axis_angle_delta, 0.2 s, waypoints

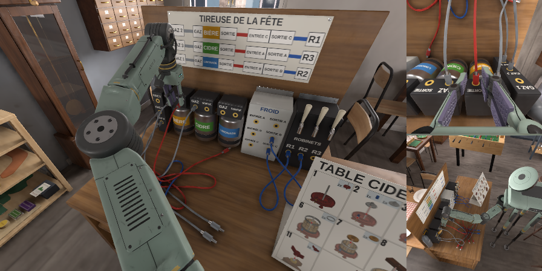R 790 379 227, 22 0 -98, 0 100 0, 30. Base. Camera 235 33 564, 72 30 -63, 38 -92 0

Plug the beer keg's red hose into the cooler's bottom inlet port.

position: -2.9 -3.4 1.0; rotation: 0.03 0.93 -0.37 0.5
base: 0.0 0.0 0.0
